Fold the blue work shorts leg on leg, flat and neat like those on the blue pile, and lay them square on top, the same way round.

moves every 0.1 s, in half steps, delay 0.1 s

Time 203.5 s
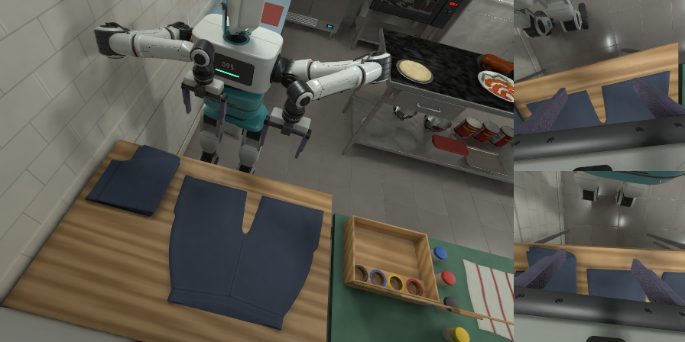C556 R474679427500600500595500470128e401623442 L547682396500600500595500470128e613607432

hold
B500500502
B500500509
B500500518
B500500527
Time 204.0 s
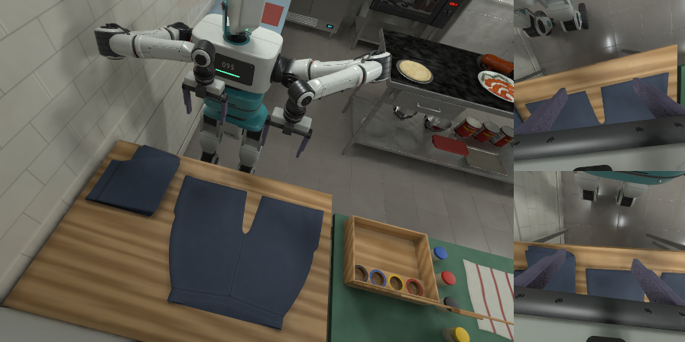C556 R476679426500600500596500473128e403623439 L550682398500600500596500473128e615607435

L502500501 B500500536
B500500544
R502500501 L502500501 B500500551
B500500557
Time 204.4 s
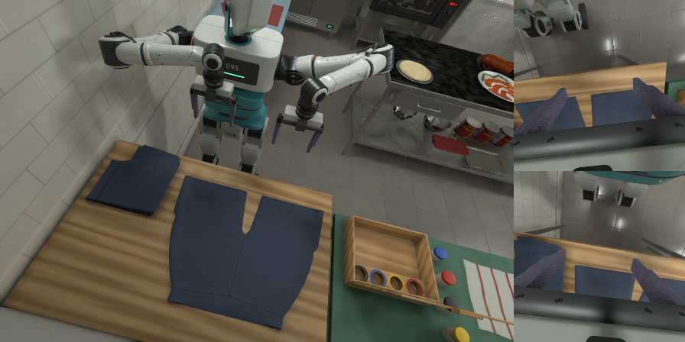C556 R486679423500600500599500486128e411623426 L563682405500600500599500486128e622607450

B500500563
B500500568
B500500572
L502500501 B500500576
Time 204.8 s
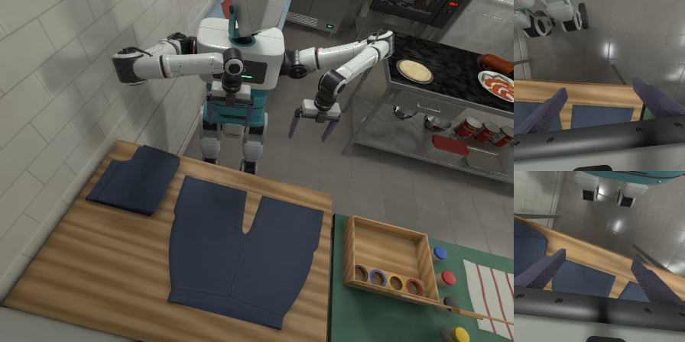C556 R502679421500600500600500507128e428623409 L581682419500600500600500507128e630608476

R501500498 B500500578
B500500579
B500500579
B500500578
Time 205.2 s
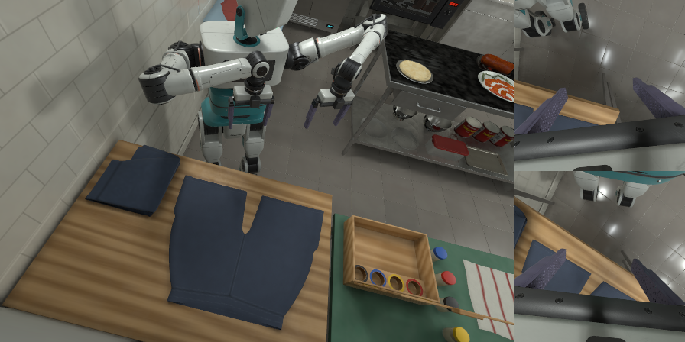C556 R520679423500600500595500531128e452623393 L598682441500600500595500531128e631608508

B500500576
B500500574
B500500570
B500500565
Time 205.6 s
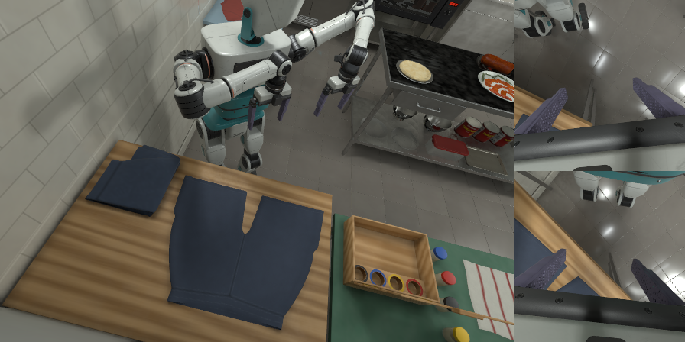C556 R537679429500600500586500552128e478623384 L608682464500600500586500552128e625608537

B500500559
R498500501 B500500553
L499500498 B500500545
B500500538
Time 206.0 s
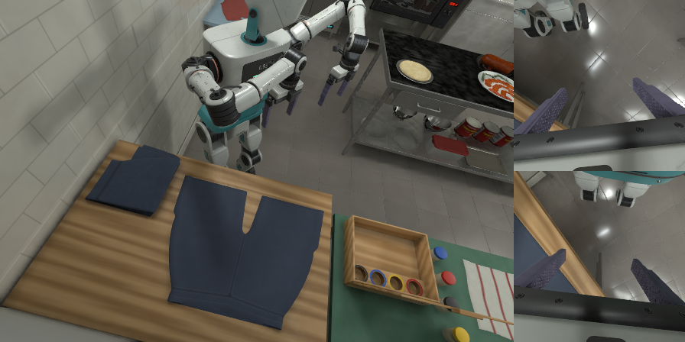C556 R548679436500600500576500565128e497623382 L612682482500600500576500565128e617608557

B500500530
R499500498 B500500521
B500500512
L500500498 B501500503
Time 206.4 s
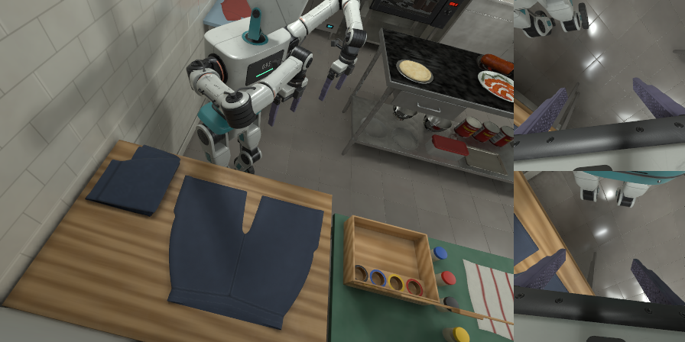C556 R552679439500600500571500571128e505623381 L613682490500600500571500571128e612608565

B505500491
L500500498 B511500478
B519499466
L501500496 B526499455
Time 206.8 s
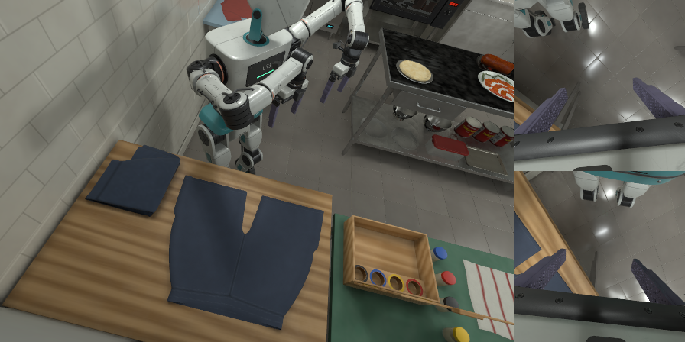C556 R551679433500600500575500566128e501623378 L615682480500600500575500566128e619607554

R499500496 B531499445
B535498437
L499500498 B538497431
B540497428
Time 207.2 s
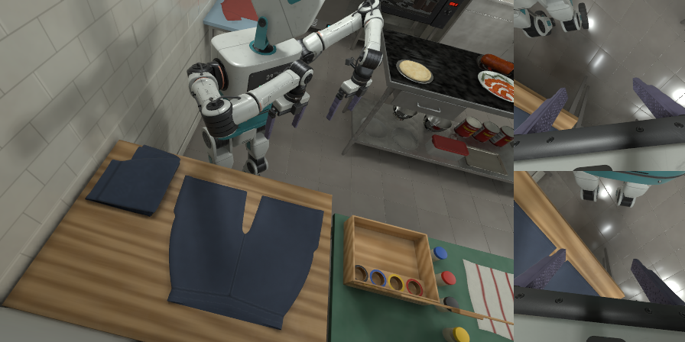C556 R548679413500600500586500551128e488623369 L620682446500600500586500551128e637607519

B540497427
B539498429
B537498433
B534498439
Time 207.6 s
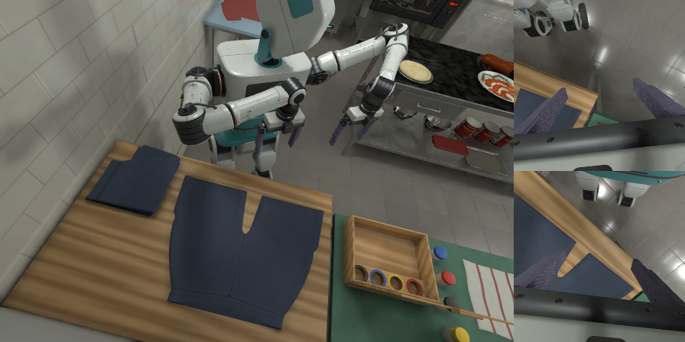C556 R539679391500600500595500530128e471623361 L617682408500600500595500530128e650607475

B529498447
B523499458
R500500503 L500500503 B516499469
L502500504 B510500482
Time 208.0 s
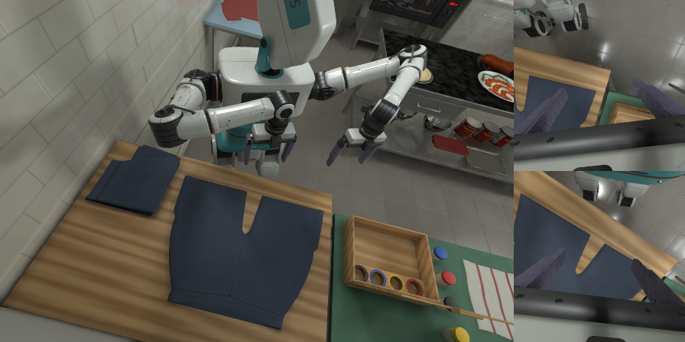C556 R531679378500600500599500517128e459623359 L610682385500600500599500517128e652607447

hold
L502500504
hold
R500500500
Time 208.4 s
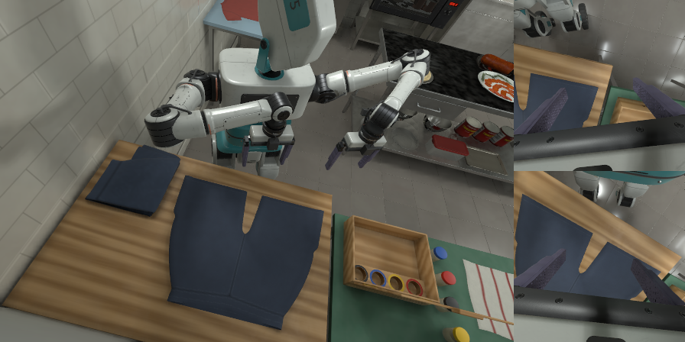C556 R531679378500600500599500516128e459623359 L610682384500600500599500516128e653607445

L500500497
hold
hold
hold
E488500
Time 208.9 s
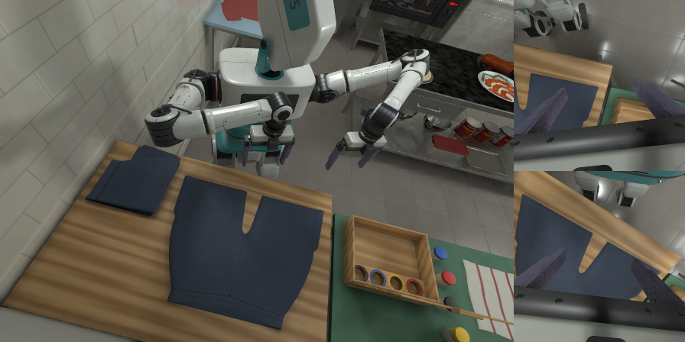C556 R531679378500600500599500516128e459623359 L610682384500600500599500516128e653607445

E461500
E428500
E400500
E388500
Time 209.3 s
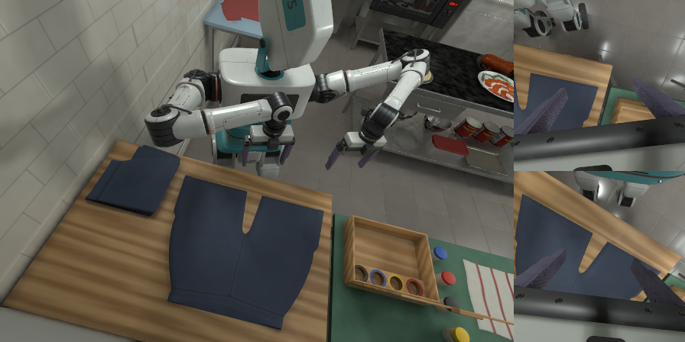C556 R531679378500600500599500516128e459623359 L610682384500600500599500516128e653607445

E394500
E420500
hold
hold
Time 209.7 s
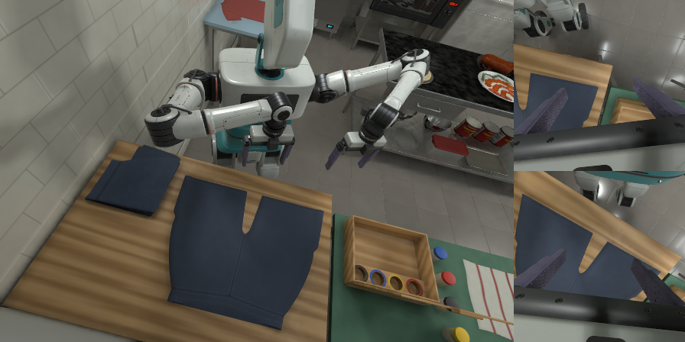C556 R531679378500600500599500516128e459623359 L610682384500600500599500516128e653607445

hold
hold
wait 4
L502500500
L508500501498498502500
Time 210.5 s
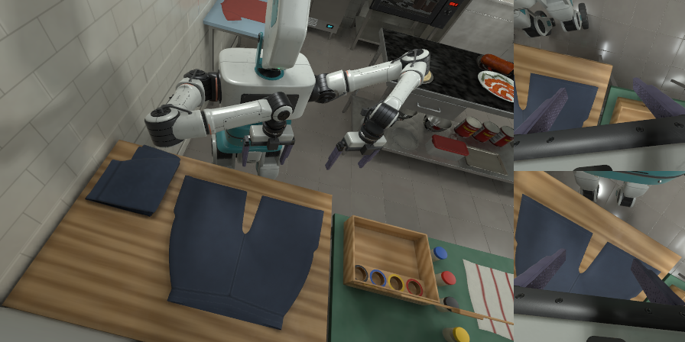C556 R531679378500600500599500516128e459623359 L610682384500600500599500516128e653607445

L514500499498494502500e505508514
L520502499498492502500e505506518
L526502498496490504500e509514523
L530504498496488504500e512520527
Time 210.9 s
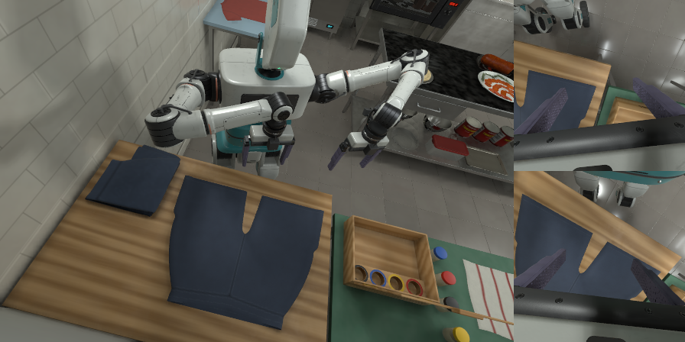C556 R531679378500600500599500516128e459623359 L615682383498600497598503522128e655610449

L532506500496488506500e512522529
L534508500495488508500e514528533
L534512500495486508500e514534533
L532518502495486510500e514542531
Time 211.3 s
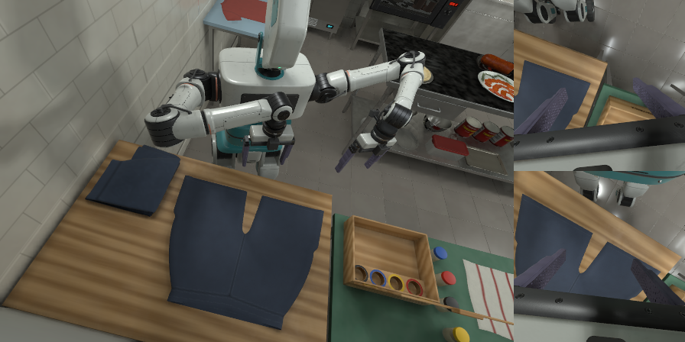C556 R531680378500600500599500516128e459623359 L621683383493600494595509530128e658617456

L530522500495488512500e514546529
L524528498495490512500e515552523
L516534497497492512500e515558517
L508538495497494514500e511558509
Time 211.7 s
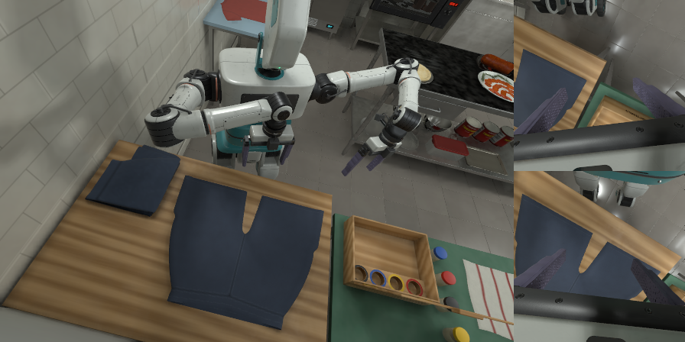C556 R531679378500600500599500516128e459623359 L627689383484598489591519538128e662629462

L499540490497496516500e510562501
L487544485497500514500e511566491
L477546481499504514500e509566479
L469546476499508512500e506566470
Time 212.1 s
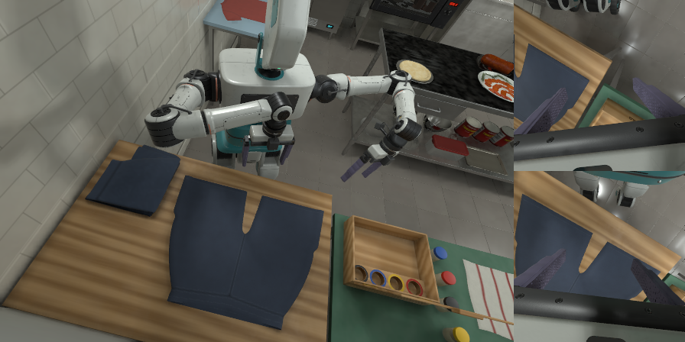C556 R531679378500600500599500516128e459623359 L625700379471595487587531538128e664644460

L460544473499512510500e505564458
L452540471499516508500e501550450
L448536469500520504500e498540442
L446534470500522502500e496532442
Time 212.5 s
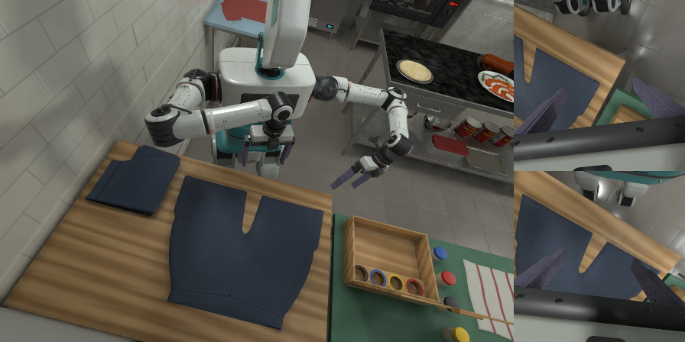C556 R531680378500600500599500516128e459623359 L616708374464593491588537529128e664656449

L446532470500522498500e492522435
L448526473498524494500e490512433
L452522473499524492500e488506435
L457520475499524490500e484496433
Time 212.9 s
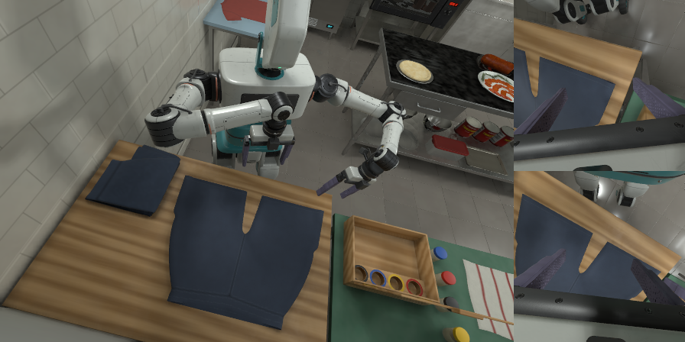C556 R531680378500600500599500516128e459623359 L604715367466594497593534512128e662659434

L465518478499524486500e484486437
L473514478497522484500e484482443
L481512481497520484500e483478449
L487508481497520482500e483472453
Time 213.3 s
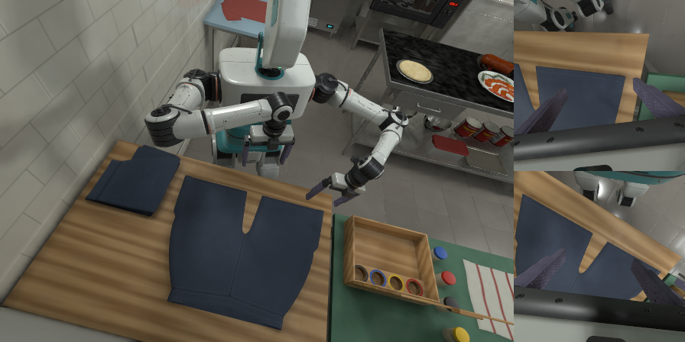C556 R531680378500600500599500516128e459623359 L597718362476597501597524494128e658656420

L493506482497518482500e481470455
L499504484497516484500e482472463
L503502484497512484500e486474471
L505500486497510486500e488474475
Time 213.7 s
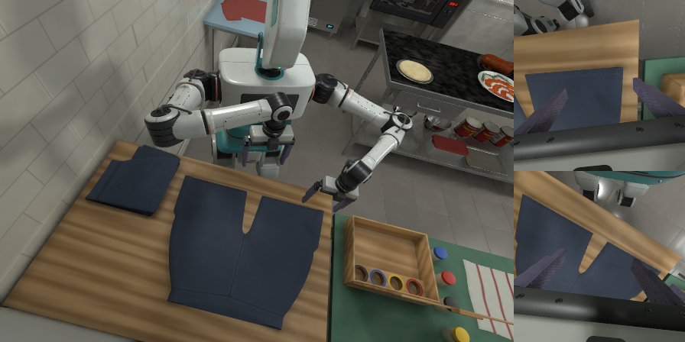C556 R531680378500600500599500516128e459623359 L596720358490599502598510481128e654649411

L505500490497508488500e487478481
L505500492499506490500e491486485
L504498494499504492500e493488490
hold
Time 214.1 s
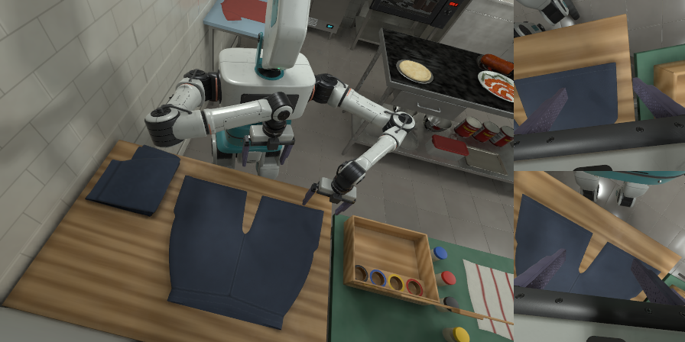C556 R531679378500600500599500516128e459623359 L597720356499600500597501475128e651645408

L500500498500502500500
L500500500
L500500500500500500500
L500500500
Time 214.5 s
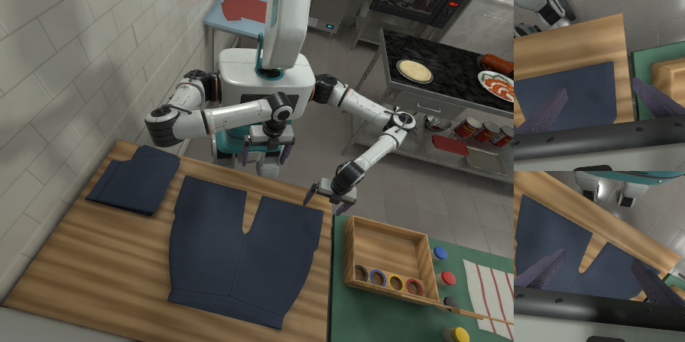C556 R531679378500600500599500516128e459623359 L597719356500600500597500474128e651645408

R500500496500500500460 L500500500500500500460
R501504480496502500460 L500502500500500500460
R502508462492502499460 L500504500500500500460
R503510450490502499500 L500506500
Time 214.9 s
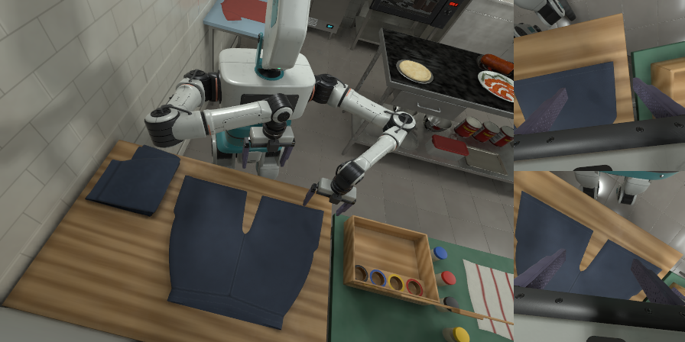C556 R531680373500600497599500515128e459623358 L597720356500600500597500475125e651645408

R506512444490502499500 L500506500500500500460
R506514438488504499460 L500506500500500500460
R506516432486504497460 L500506500500500500462
R509518426484504497500 L500506500
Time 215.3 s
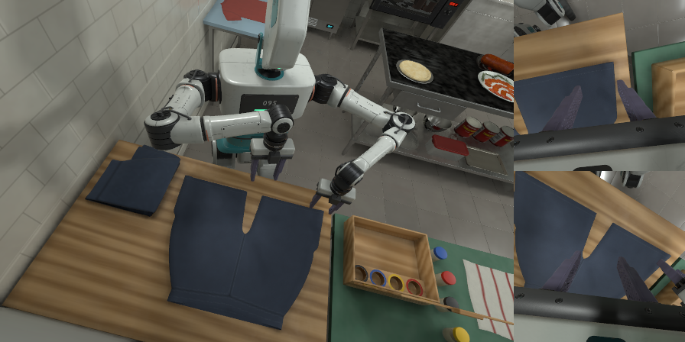C556 R532683360501599489599501513050e458626358 L597721356500600500597500474050e651646408

R509522424484504499500e502504498 L500508500
R511524421482504499500 L502508500
R511524417482504497500 L502508500
R513528417482504497500 L500508500
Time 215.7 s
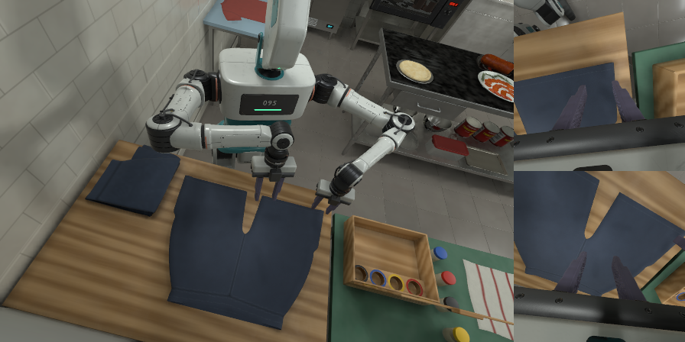C556 R535689342501597477600501509050e459628357 L598723356500600500597500474050e651646408

R513530415480504499500 L500510500
R516530413480504499500 L500510502
R516532413480504497500 L500508502
R515534415480506497500 L500508500
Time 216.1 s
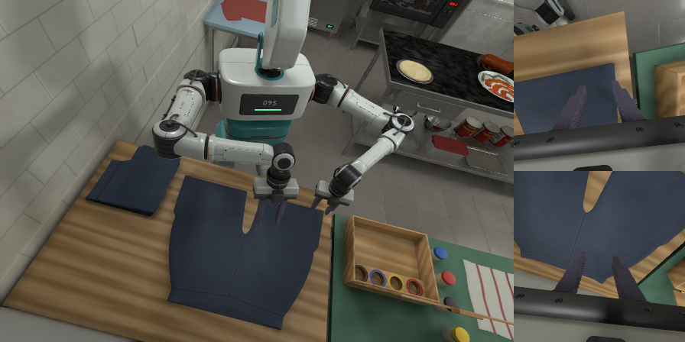C556 R538696322501593463600501506050e462632356 L598725356500600500597500474050e651647408

R517534415480506497500 L500510500
R519534417478504499500 L500510500
R519536419478504499500 L500508500
R519538423480506499500 L500508500
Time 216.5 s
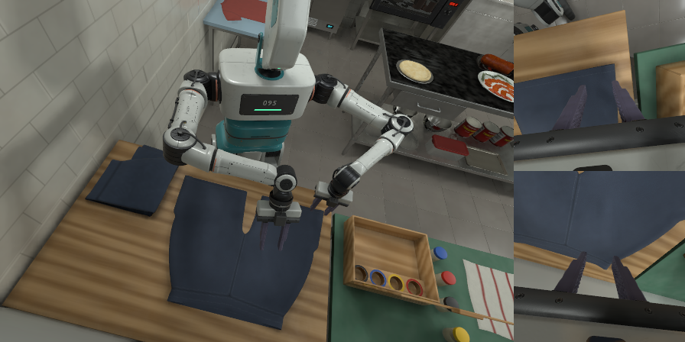C556 R541704304500586449600501502050e468637355 L598727356500600500597500474050e651648408

R519540427480506499500 L502508500
R520540431480504499500 L502508500
R520538435482504499500 L500508502
R518538441484504499500 L500508502
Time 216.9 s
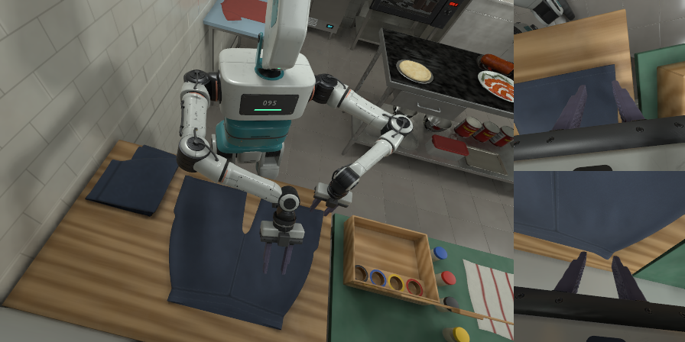C556 R545713288498579438600501498050e478644355 L598729356500600500597500475050e651649408

R518536445484504499500 L500506500
R517534451486504499500 L500506500
R519530455486504499500 L500506500
R517528461488502499500 L500504500
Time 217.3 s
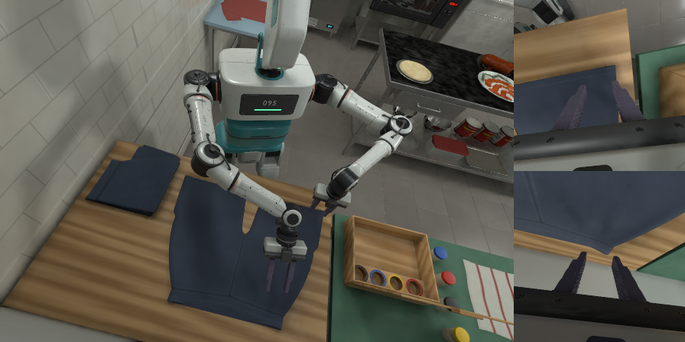C556 R549720276495571430600501494050e487652357 L598730356500600500597500475050e651650408

R514524469490502499500 L500504500
R507514482
hold
hold
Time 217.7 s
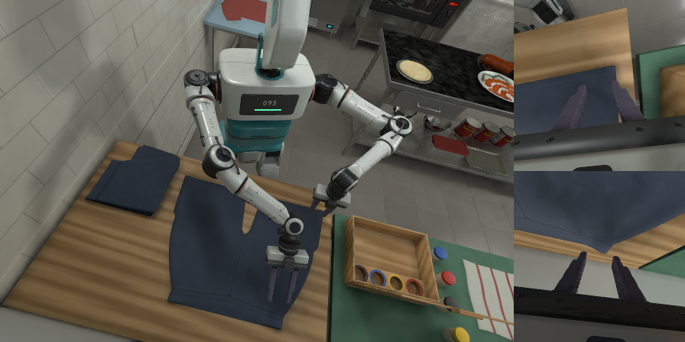C556 R550723272495568427600501493050e492656359 L598731356500600500597500474050e651650408

hold
R502506494 L500504500
R503512488 L500506500
R503516486500500498500 L500510500
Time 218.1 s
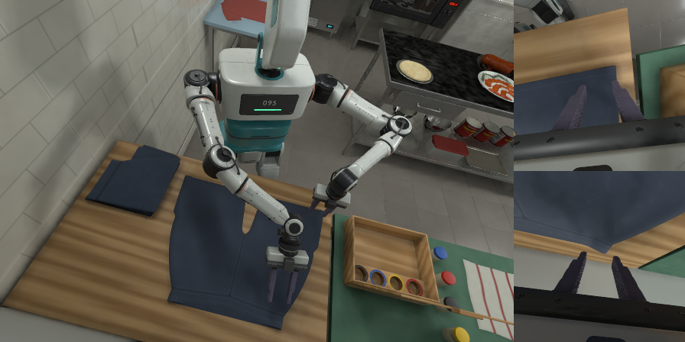C556 R551725271495568427600501493050e494657359 L598731356500600500597500475050e651650408

R503518484 L498510500
R503522486 L498512500
R503524490 L500512500
R501522492 L500512500
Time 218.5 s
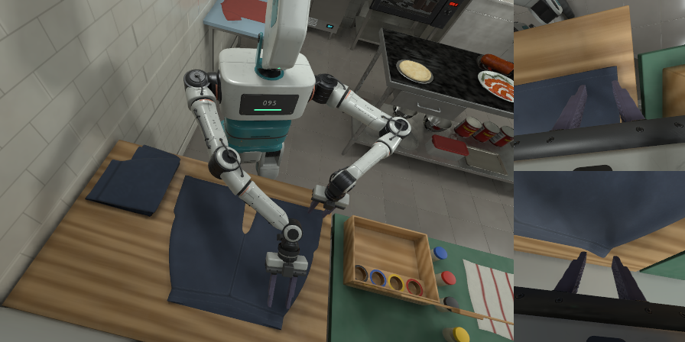C556 R551729268495568427600500493050e498661362 L597734356500600500597500475050e651651407

R498522494 L498510500
R500520494 L498510500
R500518496 L500508500
R500510498
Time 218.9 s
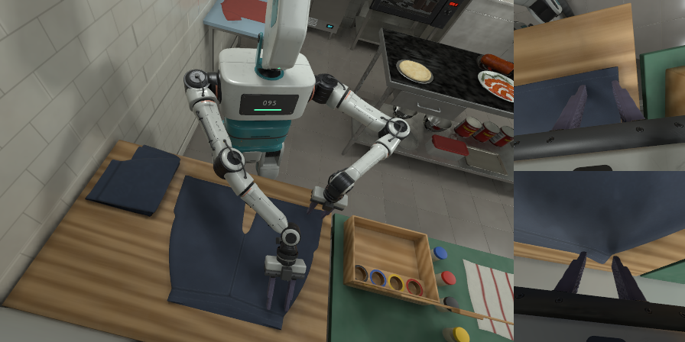C556 R551734266495568427600500493050e501665364 L597736356500600500597500474050e650652407

hold
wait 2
R500502500
R500506500
R500508500
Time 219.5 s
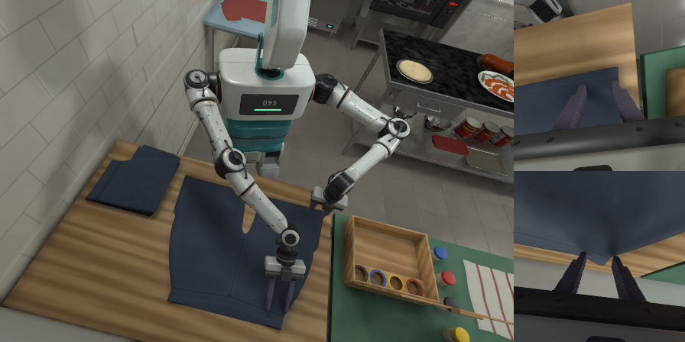C556 R551735266495568427600499493050e502666364 L597736356500600500597500474050e650652407

R500506500
R502506500
R500506500
R500506500
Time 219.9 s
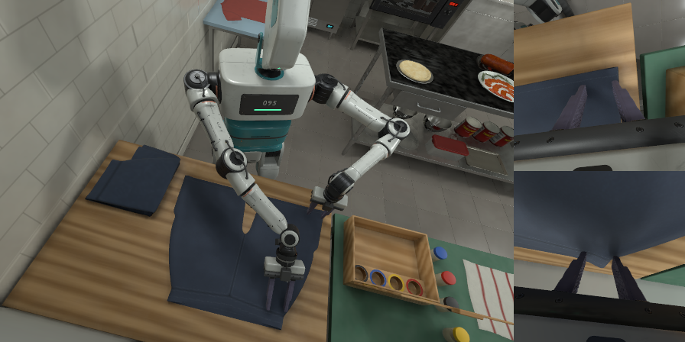C556 R551736266495568427600500493050e503667365 L597736356500600500597500475050e650652407

R500506500
R502508502
R500508500500500500495
R496508500
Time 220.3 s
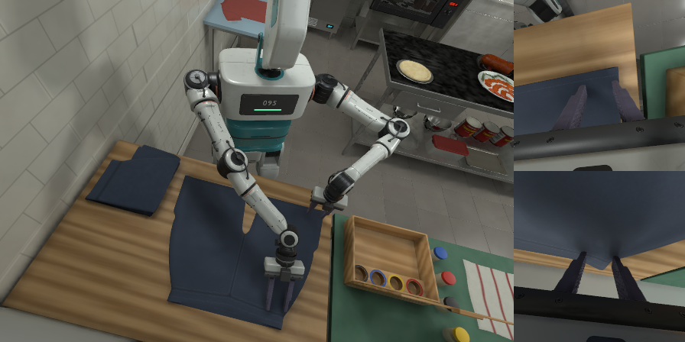C556 R551738267495568427600499493050e504668366 L597736356500600500597500475050e650652407

R496508502500500500490
R492510499
R494510502500500500495 L500502500
R492510501
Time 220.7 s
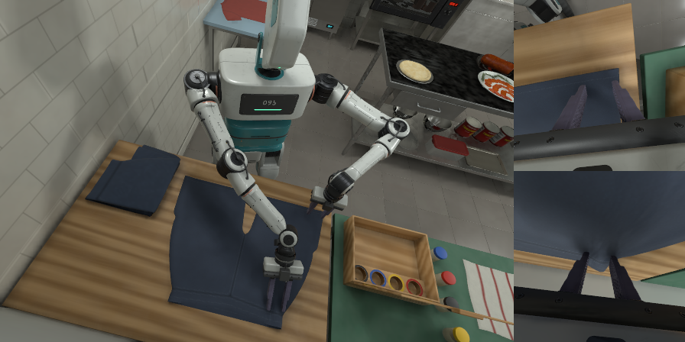C556 R550738266495568426600500493035e502668365 L597736357500600500597500475050e650652407

R492510501502500500495
R490510501
R490510501502500500495
R490510501
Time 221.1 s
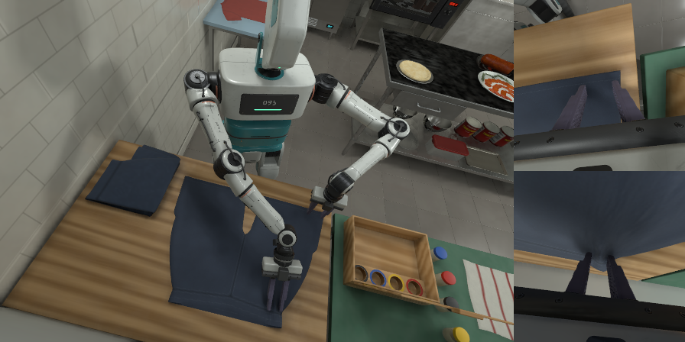C556 R549738267496567426600500494025e500667364 L597736357500600500597500475050e650652407

R490510501504500500495
R488510501
R490510501502502500495
R490510501
